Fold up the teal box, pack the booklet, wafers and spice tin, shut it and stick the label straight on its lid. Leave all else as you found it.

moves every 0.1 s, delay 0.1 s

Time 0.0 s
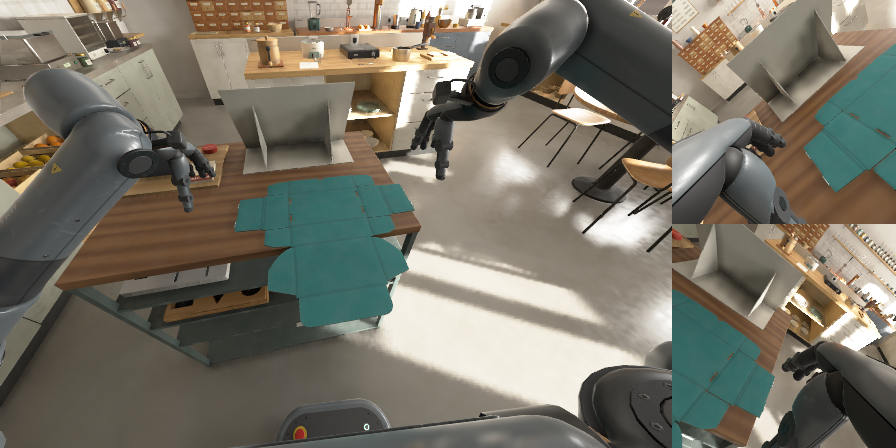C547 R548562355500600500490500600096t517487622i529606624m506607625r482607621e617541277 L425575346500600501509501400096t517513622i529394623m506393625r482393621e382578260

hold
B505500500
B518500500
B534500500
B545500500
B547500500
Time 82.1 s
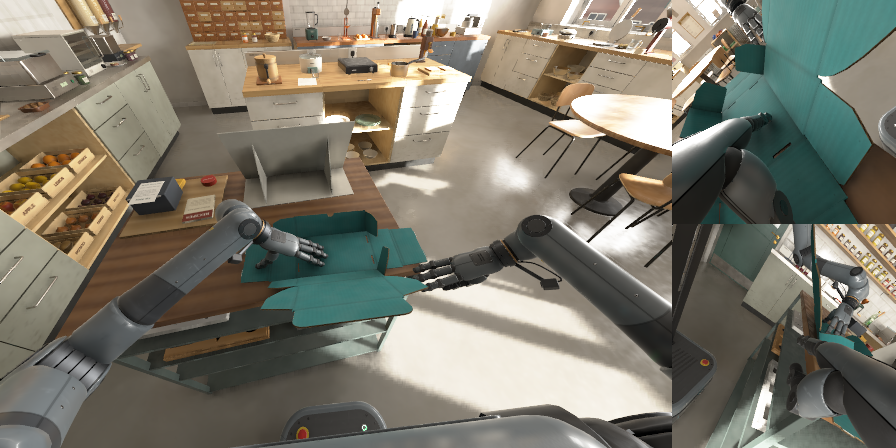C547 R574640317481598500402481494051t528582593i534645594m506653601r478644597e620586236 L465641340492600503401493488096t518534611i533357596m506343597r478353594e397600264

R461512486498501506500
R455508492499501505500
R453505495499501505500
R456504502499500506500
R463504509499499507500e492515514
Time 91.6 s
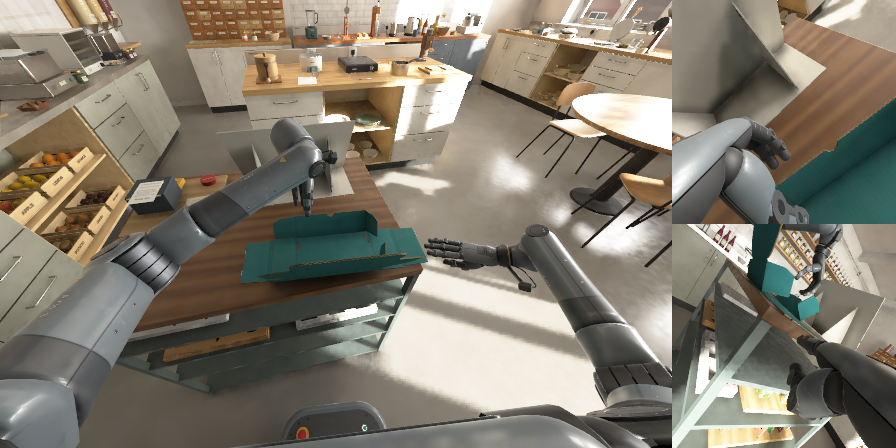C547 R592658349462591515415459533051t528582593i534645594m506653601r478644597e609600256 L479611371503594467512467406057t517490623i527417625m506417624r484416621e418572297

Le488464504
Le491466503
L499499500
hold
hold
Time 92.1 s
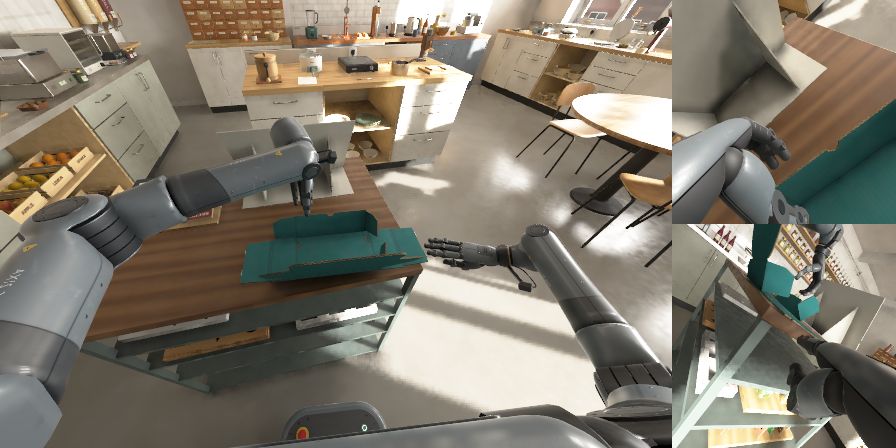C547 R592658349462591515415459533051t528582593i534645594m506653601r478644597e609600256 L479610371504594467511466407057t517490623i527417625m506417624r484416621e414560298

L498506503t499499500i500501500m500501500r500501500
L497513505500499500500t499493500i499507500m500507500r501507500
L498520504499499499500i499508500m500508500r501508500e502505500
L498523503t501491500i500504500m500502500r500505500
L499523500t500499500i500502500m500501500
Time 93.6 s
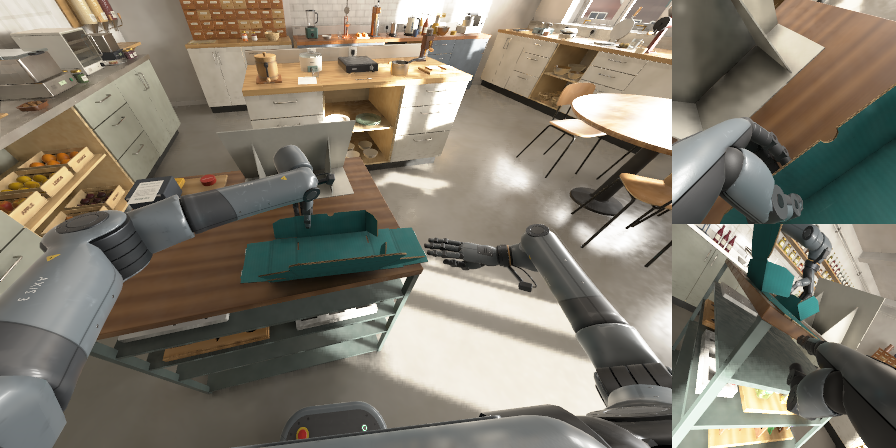C547 R592658349462591515415459533051t528582593i534645594m506653601r478644597e609600256 L478626371505594466512466407027t517475624i525432625m506430624r485430621e415567298

Lt500495500i500505500m500505500r500505500
Li500505500m500505500r500505500
Lt500497500i500505500m500505500r500505500
Lt500496500i500505500m500505500r500505500
Lt500496500i500505500m500505500r500505500
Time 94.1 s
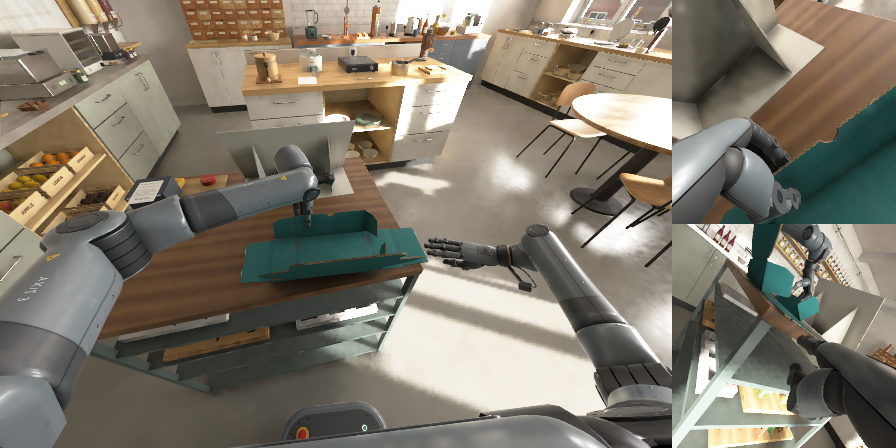C547 R592658349462591515415459533051t528582593i534645594m506653601r478644597e609600256 L478626371505594466512466407014t517469624i525439625m506438625r486437621e415567298

Lt500496500i500505500m500505500r500505500
Lt500496500i500505500m500505500r500505500
Lt500496500i500505500m500505500r500505500
Lt500495500i500505500m500505500r500505500
Lt500495500m500504500r500505500
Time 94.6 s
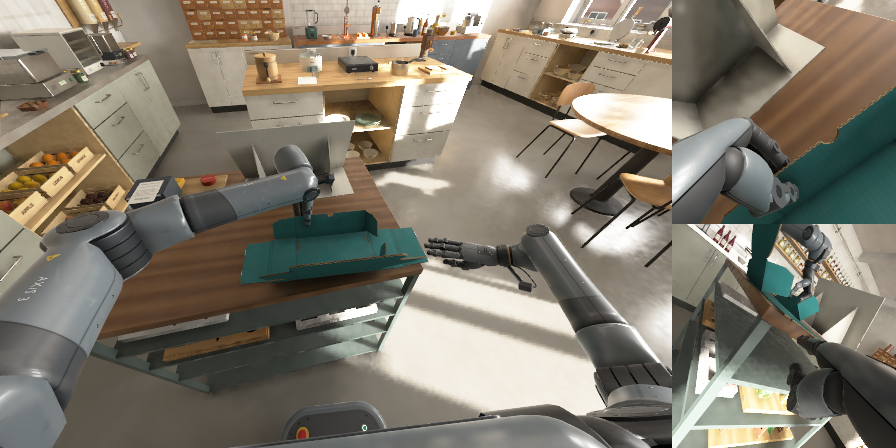C547 R592658349462591515415459533051t528582593i534645594m506653601r478644597e609600256 L478626371505594466512466407001t517464624i524446625m506446625r487445621e415567298

Lt500496499i500503499m500501499r501506500
Lt501487495i499507497m500503498r500502499
Lt502479491i499511495m500505497r500504498
Lt503476490i499512494m500506497r500505498
Li499513494m500507497r500504498
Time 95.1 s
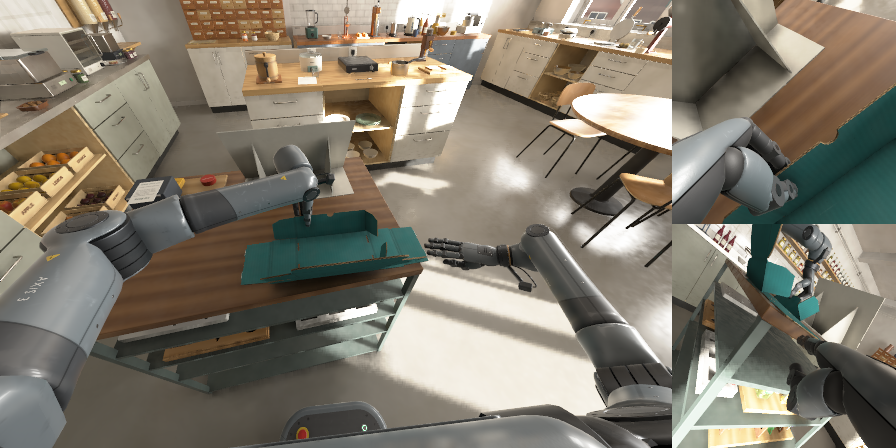C547 R592658349462591515415459533051t528582593i534645594m506653601r478644597e609600256 L478626371505594466512465407000t517462623i524448624m506447624r487447621e415567298

hold
Lm500506497r500504498
Lr500503499
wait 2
L500499498503500501500
L500498495506500501500
L500498492509500501500
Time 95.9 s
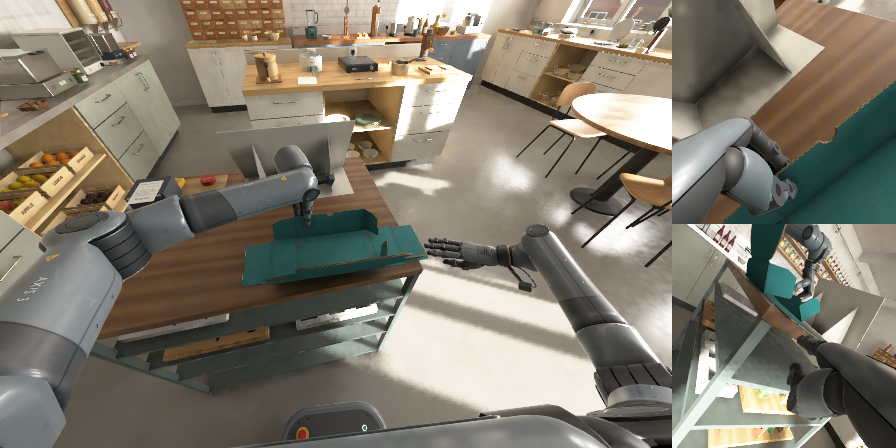C547 R592658349462591515415459533051t528582593i534645594m506653601r478644597e609600256 L478626371504595469512468406000t517462623i524448624m506448624r487448621e413567297

L501497490512500502500
L502497489513500502500
L502498489513500501500
L502499491510500501500
L501500494507500501500
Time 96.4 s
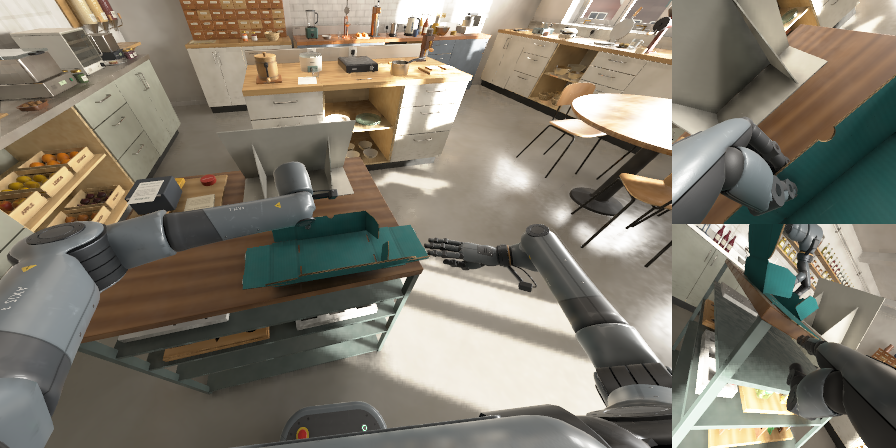C547 R592658349462591515415459533051t528582593i534645594m506653601r478644597e609600256 L479625366502600491513491401000t517462623i524447624m506448624r487448621e406569292

L500500497
L500500499501500500500
L500500500
hold
hold
L500503500
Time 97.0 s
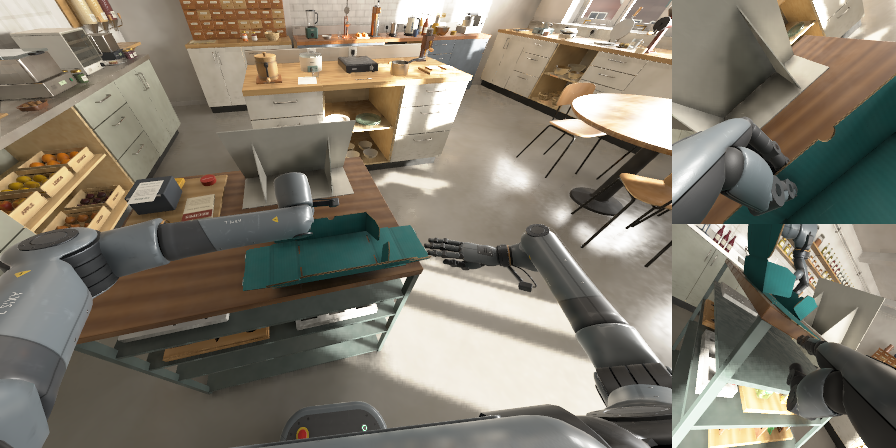C547 R592658349462591515415459533051t528582593i534645594m506653601r478644597e609600256 L479625366501600495513494401000t517461623i524447624m506448624r487448621e405569292

L500506500t504477490r500504498
L500507499
L500508499
L500509499
hold
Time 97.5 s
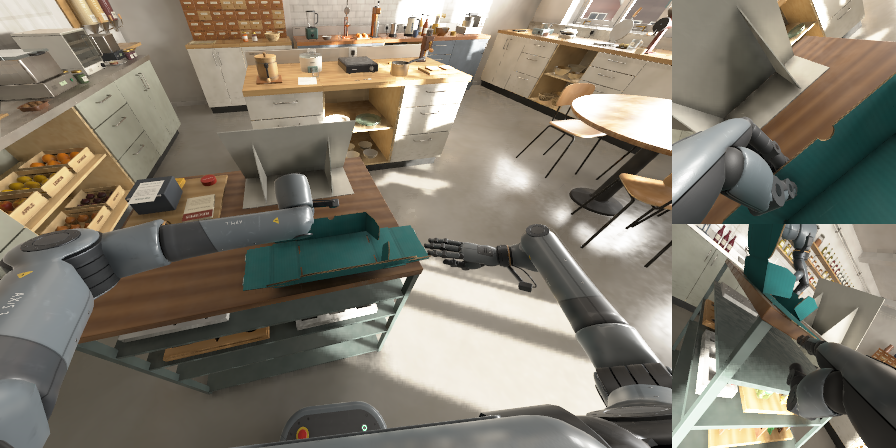C547 R592658349462591515415459533051t528582593i534645594m506653601r478644597e609600257 L479625366501600495513495401000t517461623i524447625m506448624r487448621e406570292

hold
hold
L500509497496499500500
L500509496492498499500
L501509495487498499500
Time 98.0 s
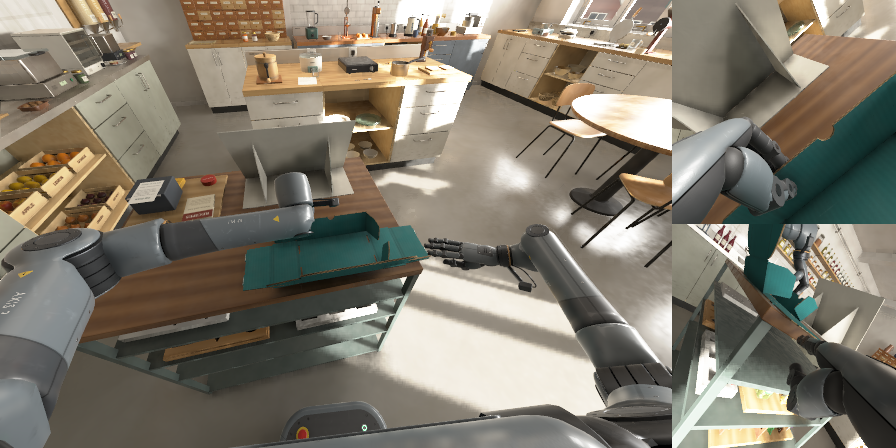C547 R592658349462591515415459533051t528582593i534645594m506653601r478644597e609600257 L479625366502600491513491401000t517461623i524447625m506447624r487448621e406569292

L501509493484498499500
L501509493485498498500
L501509494488498499500
hold
Li499513495m500505499r500502499
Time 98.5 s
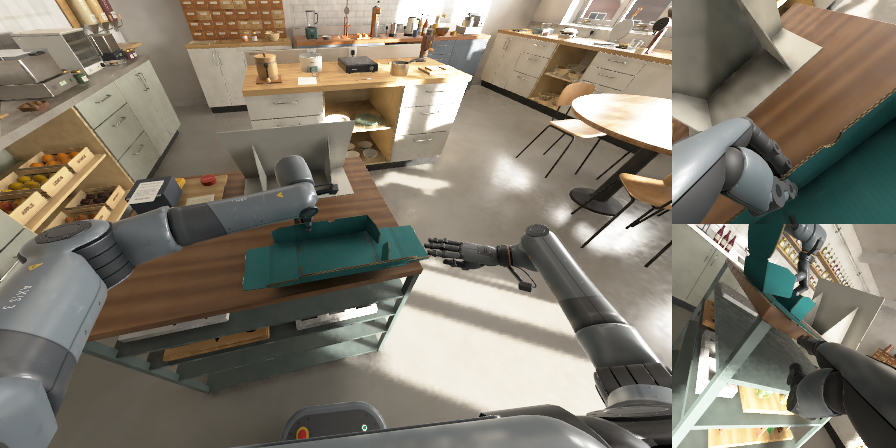C547 R592658349462591515415459533051t528582593i534645594m506653601r478644597e609600257 L479625364504596472516472405000t517462623i524448624m506448623r487449620e410568295

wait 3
L500510496
hold
hold
R495500503500499500500 L500511496
R489501505500498500500
R483501507500496500500 Lt503476490m500506497
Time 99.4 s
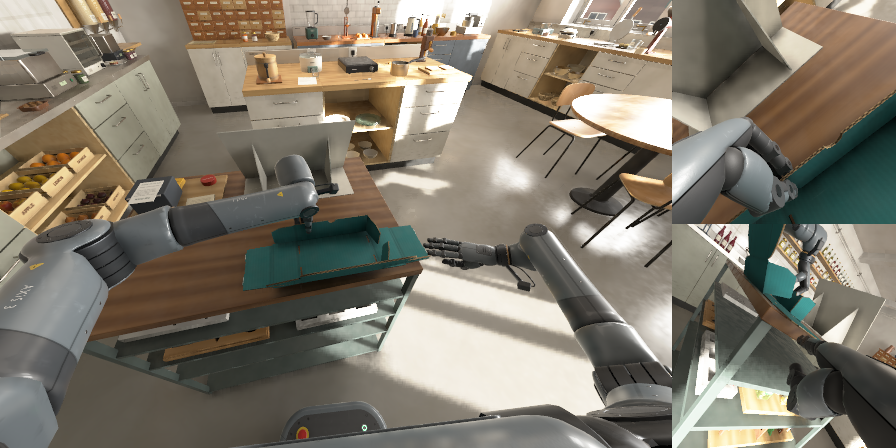C547 R589658351462591514414459531051t528582593i534645594m506653601r478644597e608601258 L479625364504596472516472405000t517462623i524448624m506448624r487449620e410568295

R481500508500496500500
R483497508500497500500
R488493506500497500500 L500511496
R493485504500497500500e504493503
R496477503500497501500
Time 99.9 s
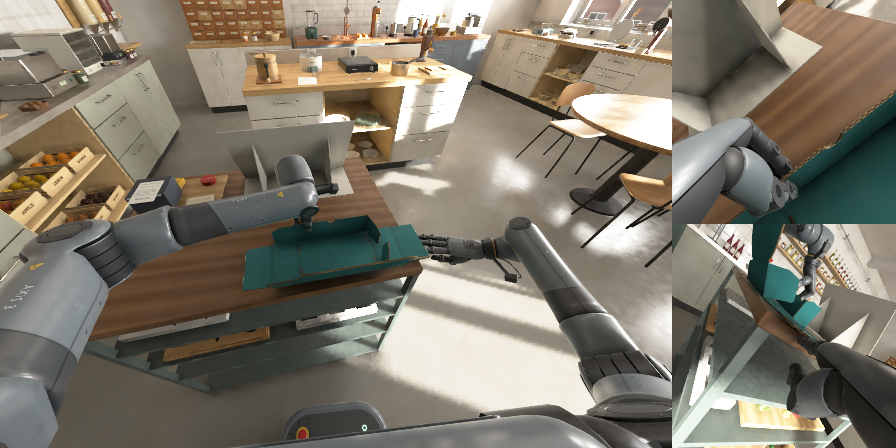C547 R582653353461591512412459526051t528582593i534645594m506653601r478644597e607600261 L479626364504596472516472405000t517463623i524448624m506448624r487449620e410568295

R494473503500496502500i500501498
R491472504500495501500i500503495 L500512496
R487473504500493501500
R484474505500491501500i501504494
R482475506500489500500
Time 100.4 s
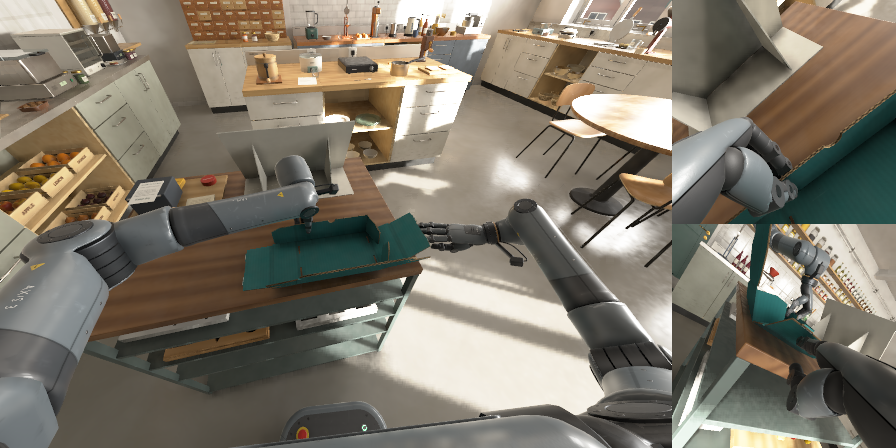C547 R577640354458591508411458516051t528582593i534644595m506653601r478644597e609597264 L479626364504596472516472405000t517462623i524448624m506448624r487449620e410568295

R481476506500488500500
R479477506500488500500i501504494
R477479507499488500500
R475482507499488500500i500503495
R474485506500489500500i500500501m500502498
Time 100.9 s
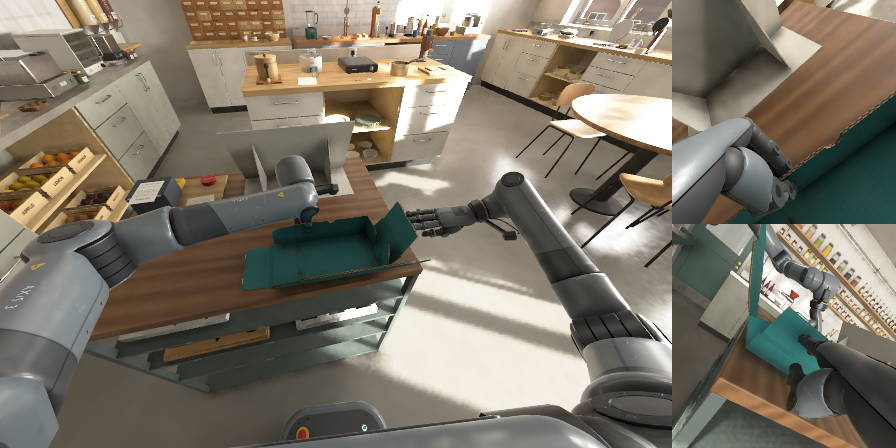C547 R564628357458591497409458494052t528582593i534647591m506652603r478644597e605593275 L479626364504596472516472405000t516463623i524449624m506448624r487449620e410569295

R477489505500491500500i500499502m500503497
R482492503500493501500i500498503m500503496
R491496502500496501500i500497504
R497499501m500502497
Ri500499501m500500499
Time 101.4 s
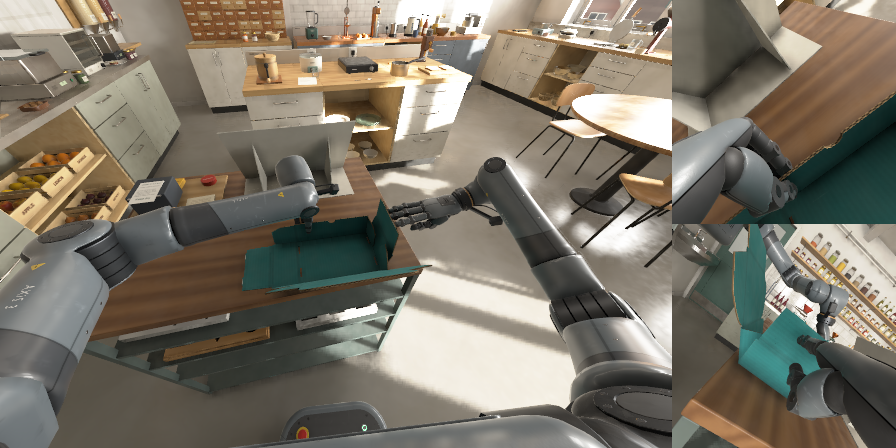C547 R558625358458591494411458486051t528582593i533644595m506654600r478644597e602593281 L480626364504596472516472405000t516463623i524449624m506448624r487449620e410569295

Ri500499501m500499501
Ri500499501m500497503
Rm500496505
R500502502m500496506
Rm500496506
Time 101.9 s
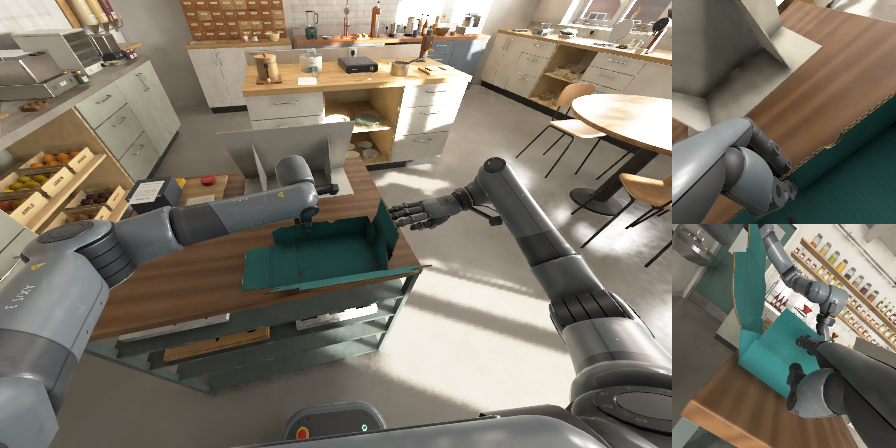C547 R558625358458590494411457486049t528582593i533643596m506651604r478644597e602593281 L479626364504596472516472405000t516463623i524449624m506448624r487449620e410569295

Rm500498503
Rm500501498
Rm500505494
hold
hold
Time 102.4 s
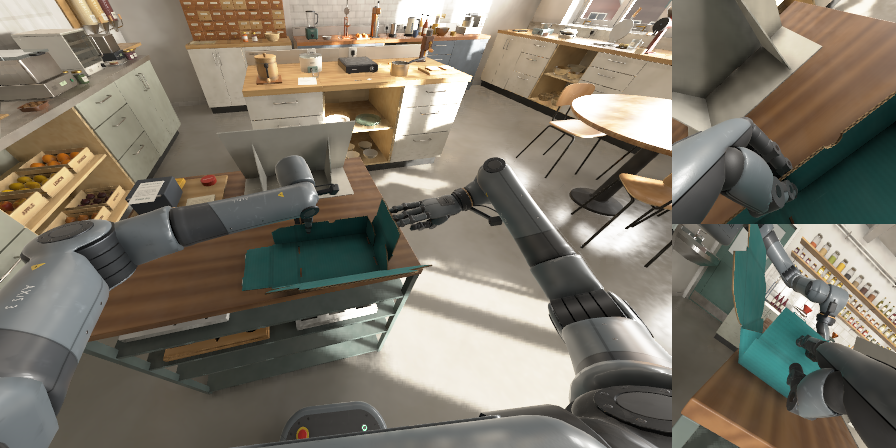C547 R558625358458590494411457486049t528582593i533643596m506651605r478644597e602593281 L479626364504596472516472405000t516463623i524449624m506448624r487449620e410569295

Rt500500499m500505494
Rt498491509i499490510m500488510r502486512
R498500501499500500500t491449529i494449528m500425518r505450523
R497500500499501501500t491429530i495458525m500423515r504459519
R495500498498501502500t493437519m500448500r502475509
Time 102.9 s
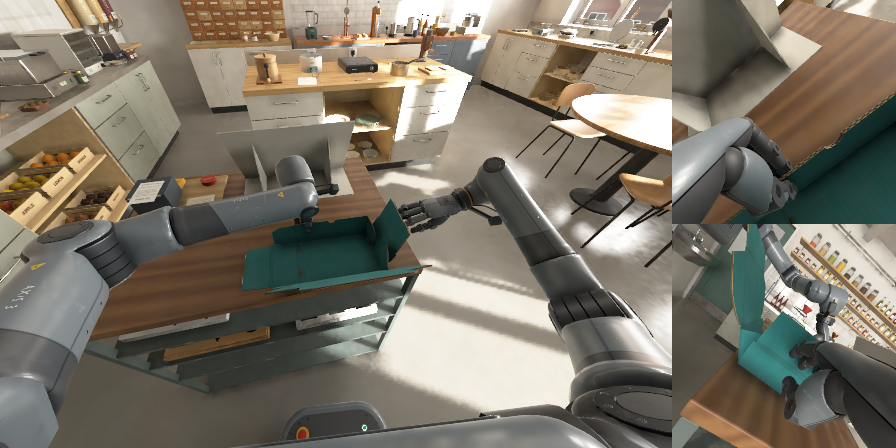C547 R557625358457590494411456487046t519529623i529601623m506581622r482601619e602593281 L480626364504596472516472405000t516463623i524449624m506448624r487449620e410569295

R494498496498501503500t497462503i499488503m500494499r501490502
R493498496497501504500t498480499i499494501m500508503e503501495
R493498496497501504500m500511503
R494498496498501504500m500510502
R493497496498502504500m500509501
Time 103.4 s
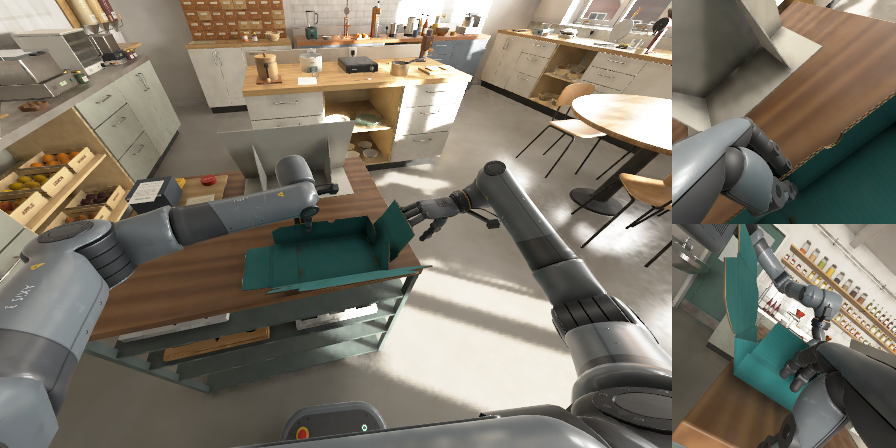C547 R554623355451587491414451490075t517500624i528594624m506588624r483594621e603594279 L479626364504596472516472405000t516463623i524449624m506448624r487449620e410568295

R493497496497502504500m500508500
R493497496497501504500
R493498496498501504500m500504500
R492498495498501503500m500503500
R493498495497501503500
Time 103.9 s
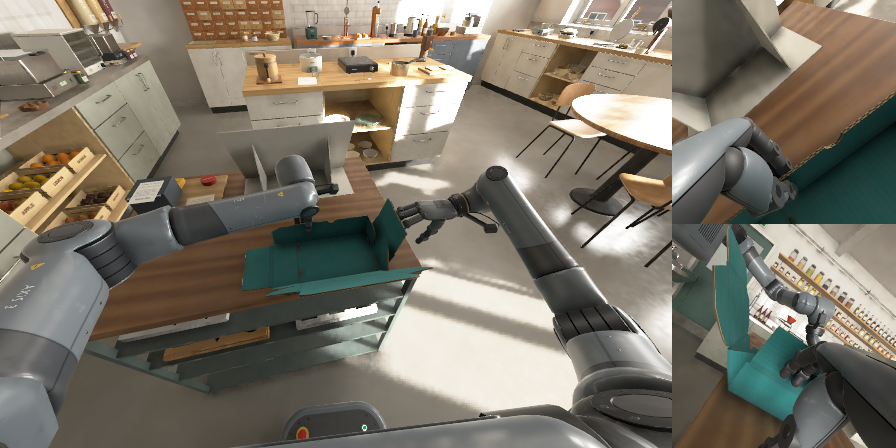C547 R550621352445583488417444496079t517499624i528594624m506595624r483594621e603596276 L479626364504596472516472405000t516463623i524449624m506448624r487449620e410568295

R493498496497502504500
R493498496498502504500
R493497496498501504500m500501500
R492497496497501504500
R492498496497501504500
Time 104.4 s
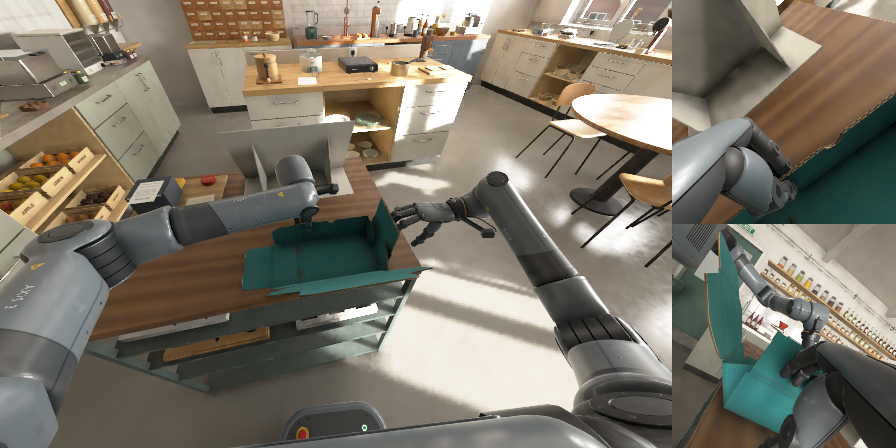C547 R546619350439578486421439500079t517499624i528594624m506595624r483594621e603599273 L479626364504596472516472405000t516463623i524449624m506448624r487449620e410568295

R493499494497503505500m500500501
R494500491497506506500m500499500
R494502487497509508500m500498500
R494503485497512510500i500502500
R494503484496514511500
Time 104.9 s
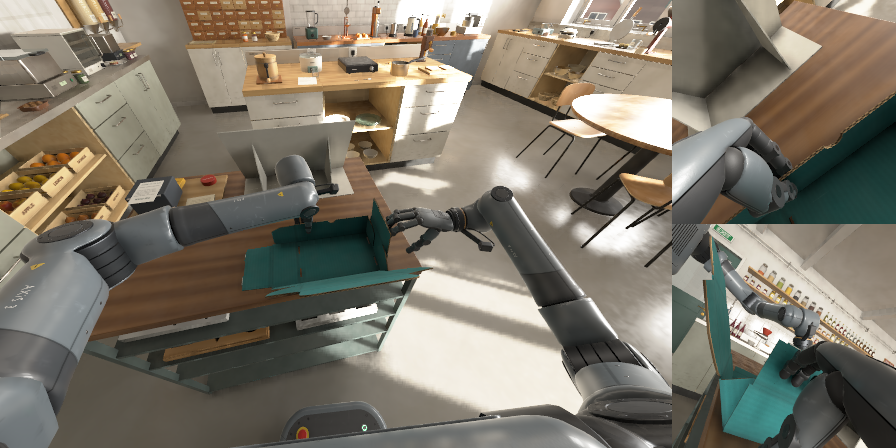C547 R543619344428569491431429514078t517499624i528593625m506594625r483594621e604604261 L479626364504596472516472405000t516463623i524449624m506448624r487449620e410568295

R494503483496514512500
R495503483496514511500
R494503483496514511500
R494504483496514511500e492509459
R494504483496513511500
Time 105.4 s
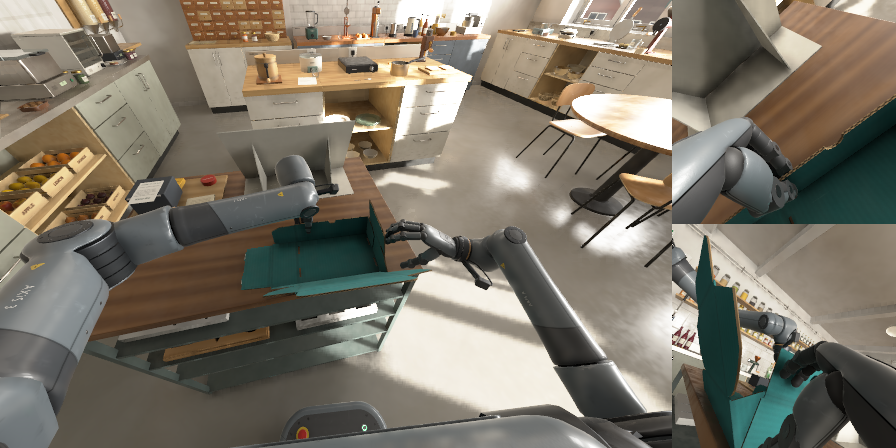C547 R540620335415552508453419535079t517499624i528594625m506594625r483594621e601611239 L479626364504596472516472405000t516463623i524449624m506448624r487448620e410568295

R495503487497511509500
R496502491498508507500
R497502495499504504500
hold
hold
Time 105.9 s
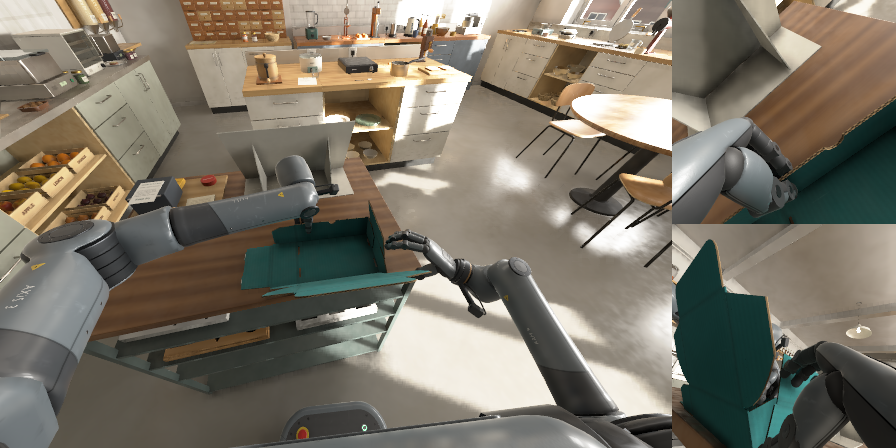C547 R538620330411543517467416543079t517499624i528594625m506594625r483594621e597613228 L480626364504596472516472405000t516463623i524449624m506448624r487448620e410569295

hold
Ri500500501
R499501502499501500500
R499501501497503501500
R499502500495506503500
R499503499494509505500i500500499
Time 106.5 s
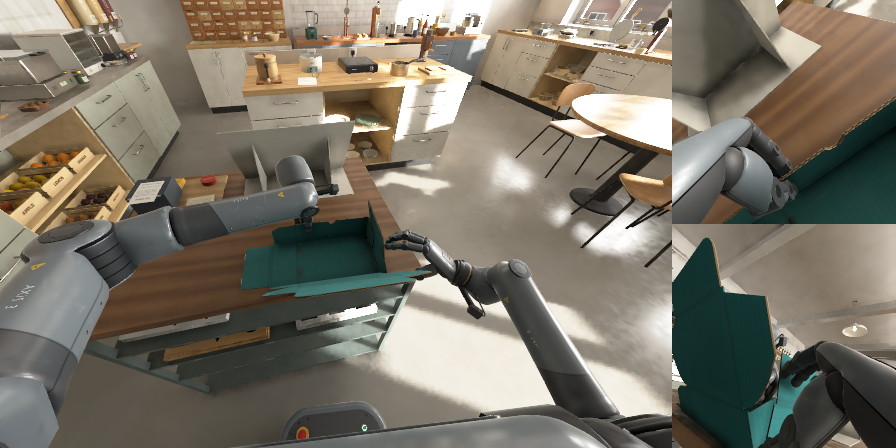C547 R538621330411542519471417547079t517499624i528594626m506594625r483594621e596613225 L480626364504596472516472405000t516463623i524449624m506448624r487448620e410569295

R498503499492510507500i500499499
R495504499491511508500
R493504499492512507500
R492503500492512507500e491499481
R491503501492511507500
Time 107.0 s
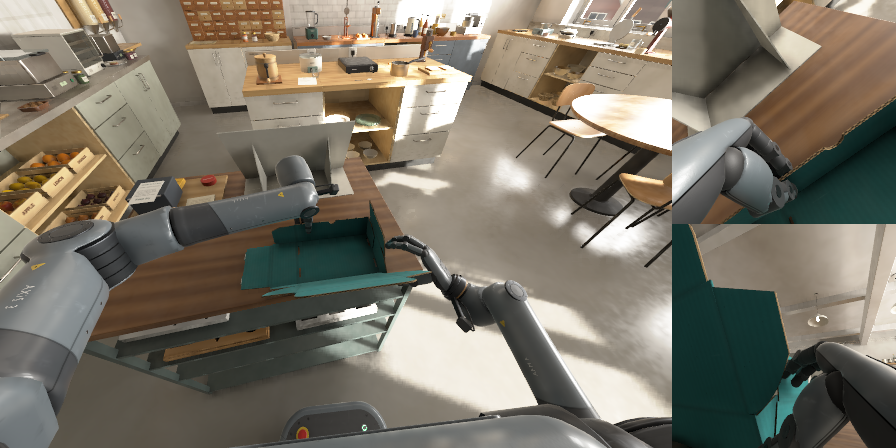C547 R536622330411533532494422563078t517499624i528594625m506594625r483594621e591614215 L480626364504596472516472405000t516463623i524449624m506448624r487448620e410569295

R490504501491511507500
R491503502492510507500
R492500504494507507500
R493498508495502507500
R495495512497497507500
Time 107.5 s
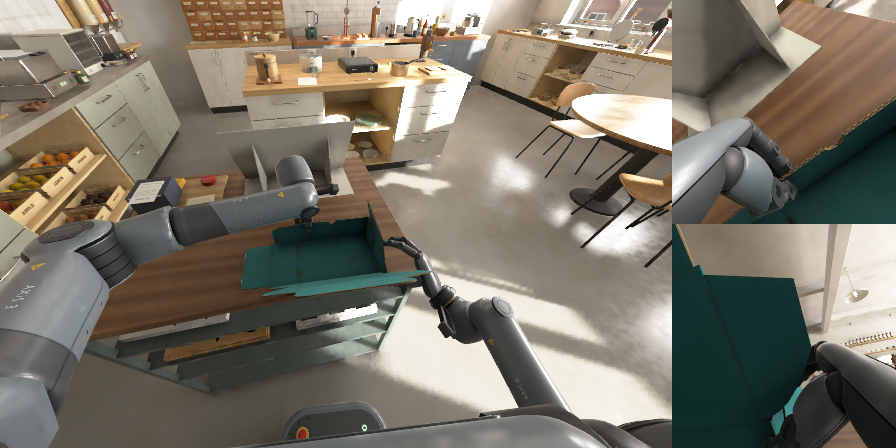C547 R532622331413526541513432572079t517499624i528594624m506594625r483594621e587614210 L480626364504596472516472405000t516463623i524449624m506448624r487448620e410569295

R496493515499493507500
R496494516499489506500
R495496515499488504500
R496498512499489503500t501502500
R497499509499492502500i500499501
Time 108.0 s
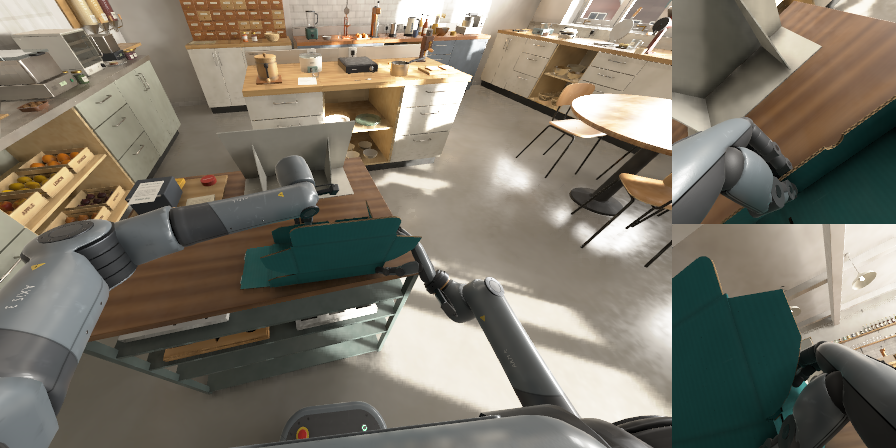C547 R530619337405517524507434575080t517498623i528594624m506594625r483594621e589617223 L479626364504596472516472405000t516463623i524449624m506448624r487448620e410568295

Rt501503500
hold
hold
R498500502500499499500t499503501
R498500503501498499500t499504501
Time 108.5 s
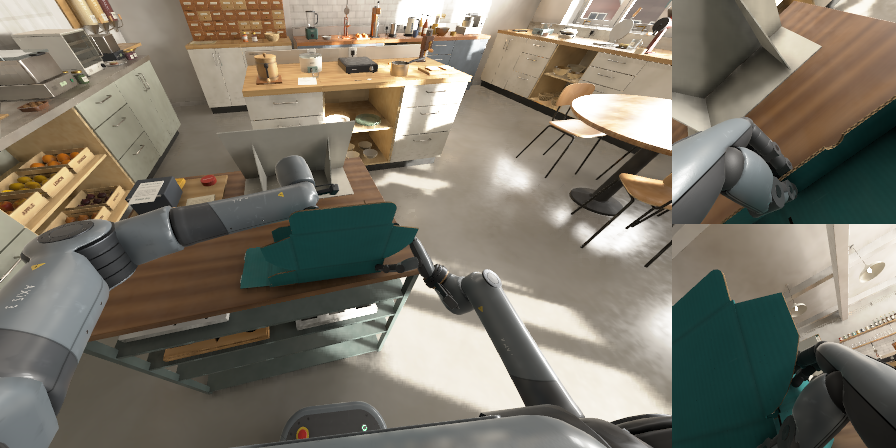C547 R529618338404517520505435575079t518498623i528594625m506594625r483594621e590617226 L479626364504596472516472405000t516463623i524449624m506448624r487448620e410569295

R496500503503494498500e506499513
R494499502504489498500
R493498502505486497500i500500499
R492498501505485497500m500498500r500495500
R491498500505485497500t500508501i500499500m500497500
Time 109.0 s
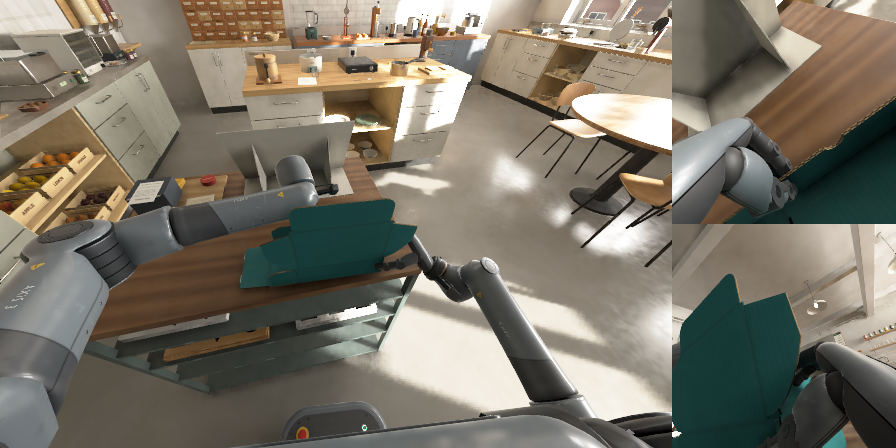C547 R527617338402519504489429570079t517498624i528593625m506595624r483595621e593617235 L479626364504596472516472405000t516463623i524449624m506448624r487448620e410568295

R490499499506484496500t500510501i500498501m500497500
R490500499506484495500t500507501i500499501
R491501499506485495500t499504500i500501500r500498501
R492503500503486493500t499500500m500501500
R492505501500488492500i500502500
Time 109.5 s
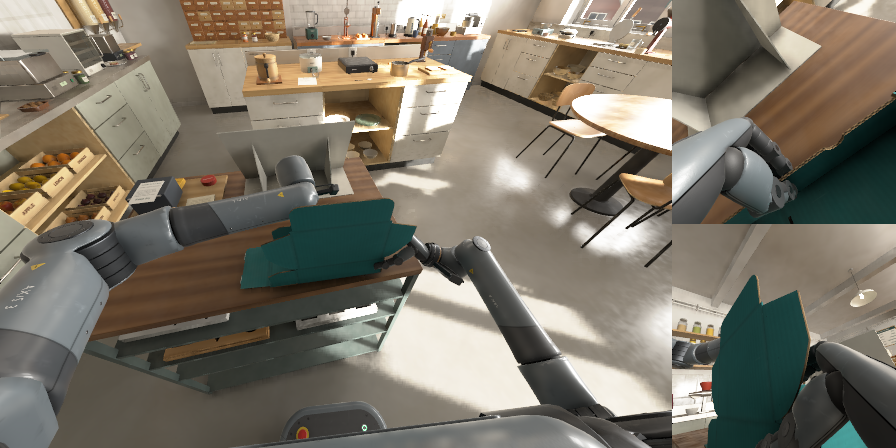C547 R524617336406528481466425557074t518502624i528593625m506592624r483593621e595615249 L479626364504596472516472405000t516463623i524449624m506448624r487448620e410569295

R493506503496491490500t499499500i500502500r500499500e511488520
R493507504492493489500e513486518
R494508504489495490500t499502500i500499500
R495509505487497491500t499506500i500498500m500499500r500499500
R496508505488498493500i500497500r500498500
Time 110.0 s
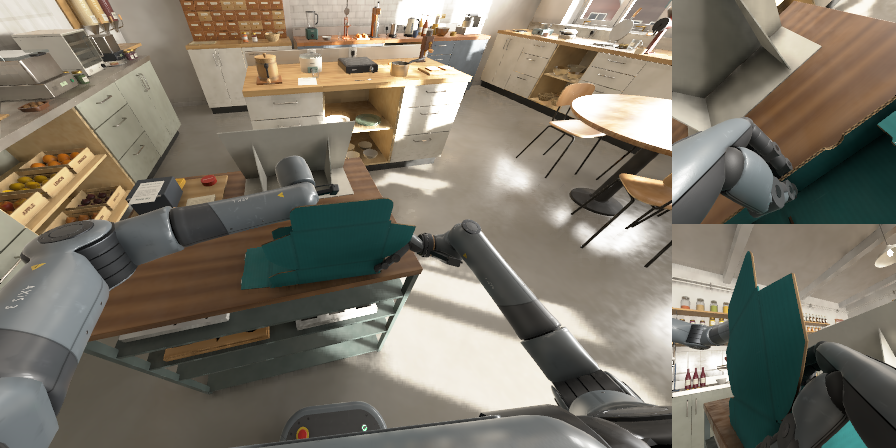C547 R522620337415539465448442562076t518501624i528593625m506593624r483593621e600609257 L479626364504596472516472405000t516463623i524449624m506448624r487448620e410569295

R497507505491499495500i500499500
Rt498502500i500501500
Rt498500500m500501500
Ri500502500
Rt498500500 L500512498
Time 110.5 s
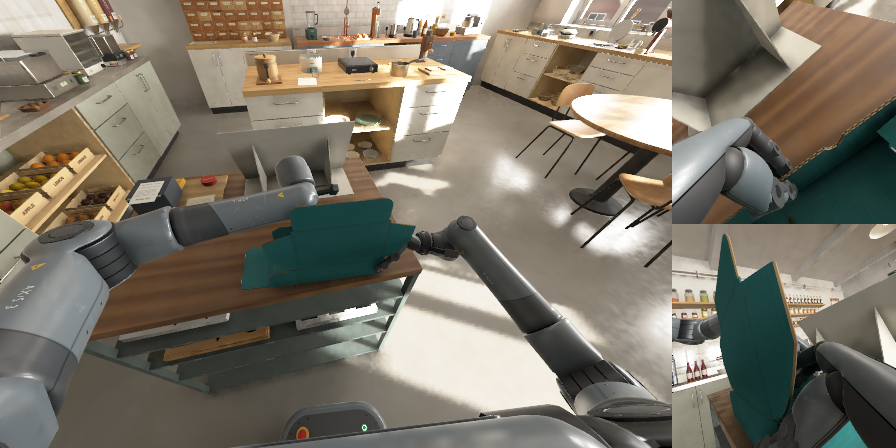C547 R521621338417540461445449566076t519501624i528594625m506593624r483592621e601608259 L479626364504596472516472405000t516463623i524449624m506448624r487448620e410569296

Rt499493500i500499500r500501500
Rt498486498i500499500r500501500
Rt498482495r500499500
Rt498481493r500499500
Rt498482491
Rt499489494
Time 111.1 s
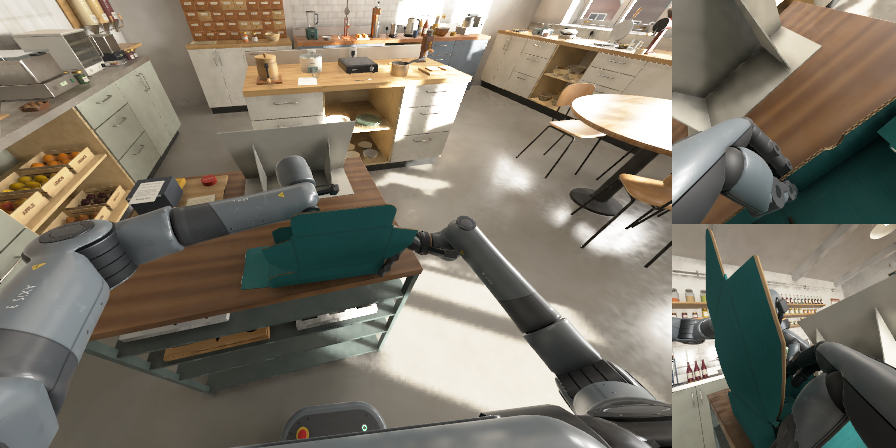C547 R521621338417540461445449566096t516478618i528593625m506593624r483592620e601608259 L480626364504596472516472405000t516463623i524449624m506448624r487449620e410569296

Rt499496498
Rt500501501
hold
hold
R501501502500497499500
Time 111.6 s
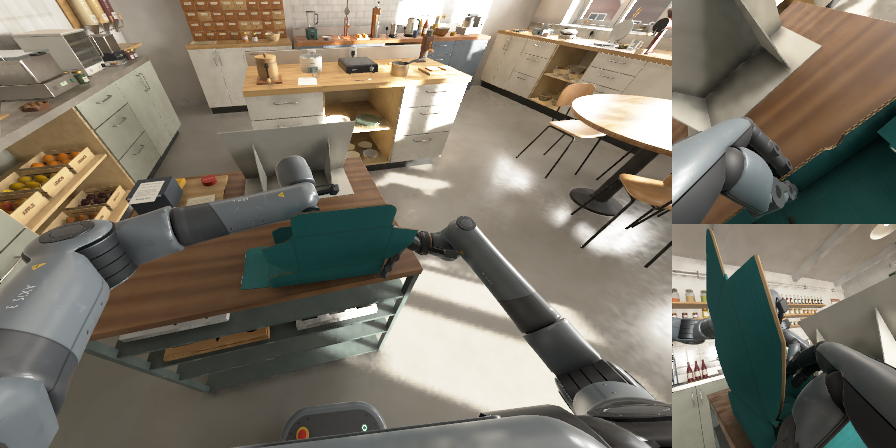C547 R521622338417540461445448566096t516476617i528593625m506593624r483592620e601608259 L480626364504596472516472405000t516463623i524449624m506448624r487449620e410569296

R503501503502493498500
R504502504504489498500
R504502505505487497500
R504501505506488495500
R503501504508489493500
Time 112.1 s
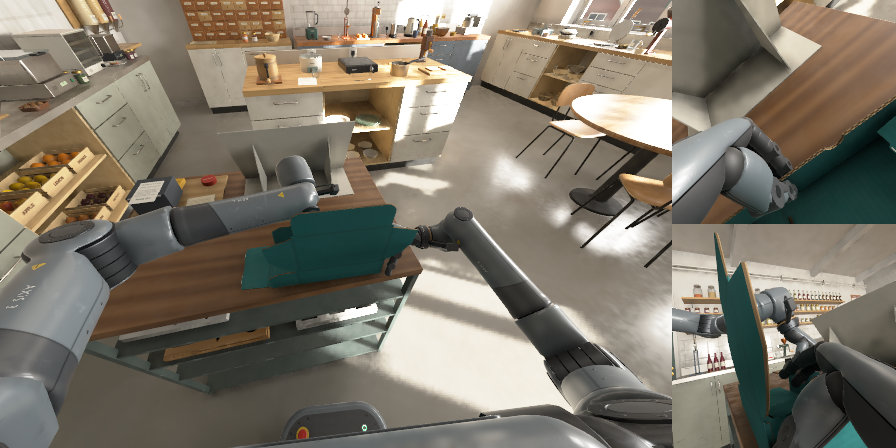C547 R523622338426546451433447552096t516475617i528593625m506593624r483593620e599606268 L480626364504596472516472405000t516463623i524449624m506449623r487449620e410569295

R503501503510490493500
R503501503511491492500
R502502502512493492500
R501502501513494492500
R501502500513495491500
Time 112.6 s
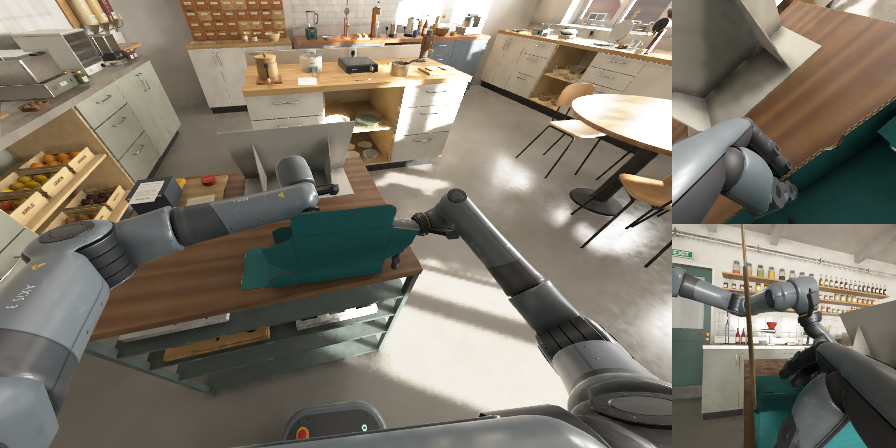C547 R525623339441565452419449529096t516475616i528593625m506593624r483594620e599602274 L480626364504596472516472405000t516463623i524449624m506449623r487449620e410569295

R501502500513496492500e509491501
R500501501511497494500
R500501501508498495500
hold
R500501501501500499500
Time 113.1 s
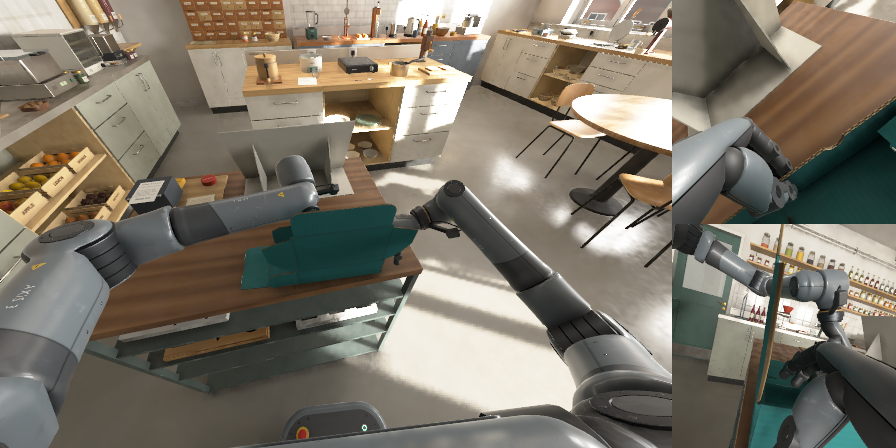C547 R526623339452580464412454514096t516474616i528593625m506593624r483594620e602598275 L480626364504596472516472405000t516463623i524449624m506449623r487449620e410569295

hold
hold
R500502502502500500500t501515506i500500499m500497500r500499501
R500503501504499499500t501521507i499494499m500491500
R501503501507499499500t501522506i499490499m500495500
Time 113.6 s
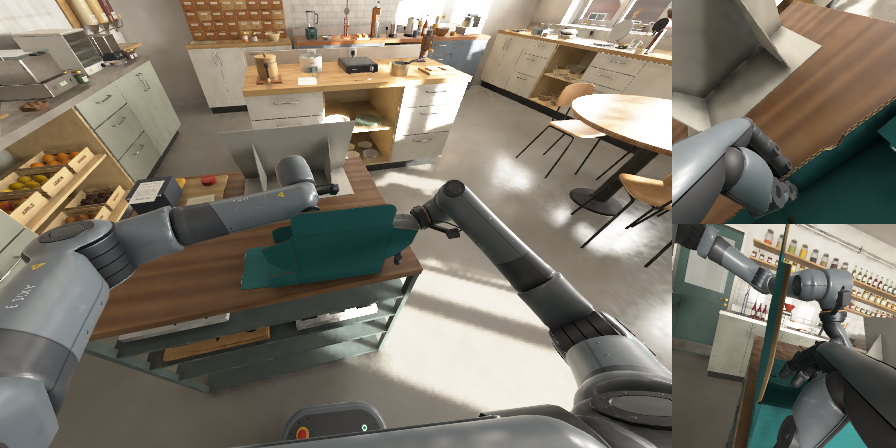C547 R526623339453582467412454512089t516485621i528591625m506590624r483594621e602598274 L480626364504596472516472405000t516463623i524449624m506449623r487449620e410569295

R501503501509499499500t500516503i499495500m500495500r500499500
R500503501510498498500t500510500i500496500m500499500r500500499
R500503501510498498500t500509499m500499500r500501500
R501503501510498498500t500510499i500498500r500501500
R501504501510499498500t500503501i500497500m500498500r500498500
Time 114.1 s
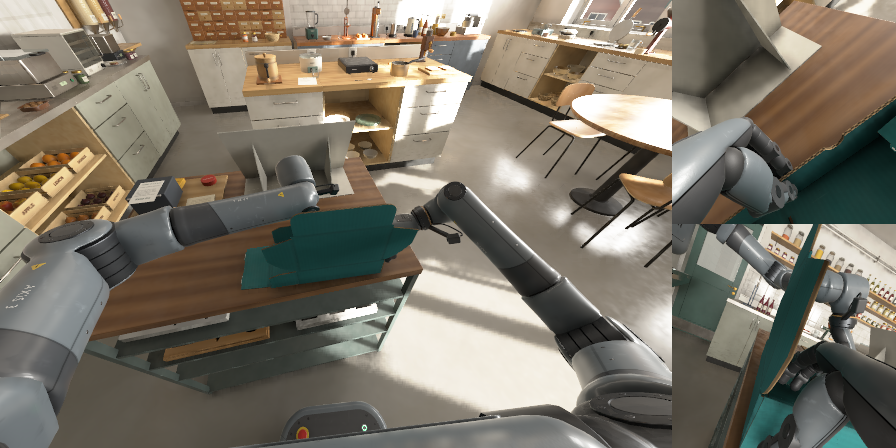C547 R526624339456587479411455502065t517505624i527584624m506588624r483594621e604599271 L480626364504596472516472405000t516463623i524449624m506449623r487449620e410569295

R500504501510499499500t500500501i500497500m500497500r500499500
R500503502509498499500r500498500
R500503502507498499500t500503500i500495500m500494500r500498500
R499503502505499499500
hold
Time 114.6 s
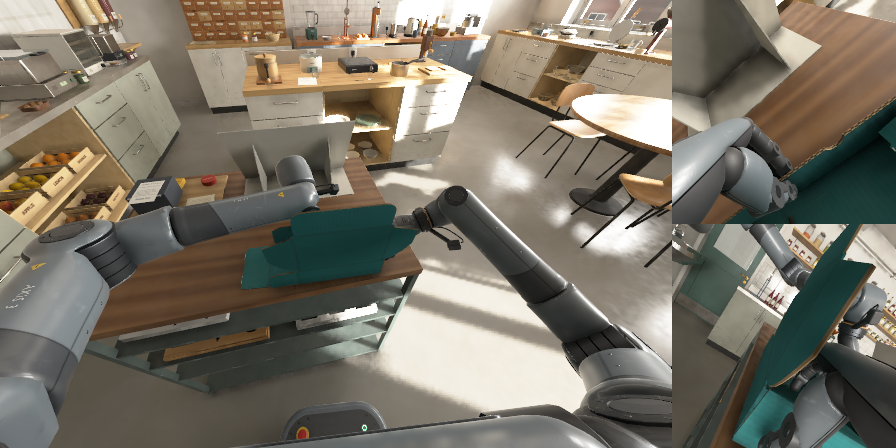C547 R526625340458590493410457493059t517508624i527581624m506585625r483592621e605599269 L480626364504596472516472405000t516463623i524449624m506449623r487449620e410569296

R499502502501500499500t500503500i500495500m500497500r500498500
R498502502501499500500i500495500m500497500
R498502502m500497500
R498502502t500500499i500505500m500501500r501493500
R497502503500500500500i501506500
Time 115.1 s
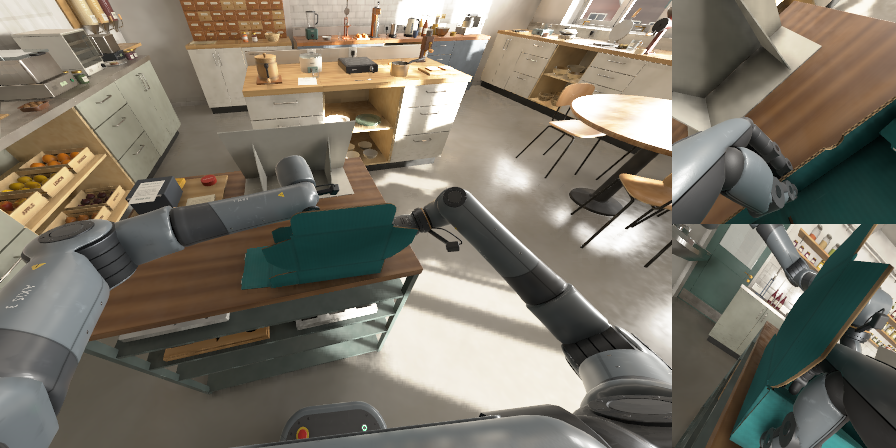C547 R525625340458590495410457490052t517511624i526578625m506581625r484589621e605599269 L480626364504596472516472405000t516463623i524449624m506449623r487449620e410569296

R497501503501500500500t500499499i501506500
R498501502m500501500
Ri500499500
hold
Rt500502500m500499500
